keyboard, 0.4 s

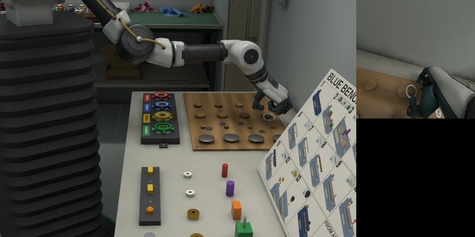R 294 526 1286, -5 97 26, 97 10 -20, 24, tips 17 20 107, 17 74 108, 6 44 74, -10 40 66, -22 39 59. Base. Camera 551, 1 39 92, 100 -2 0

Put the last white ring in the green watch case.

> d2 f4
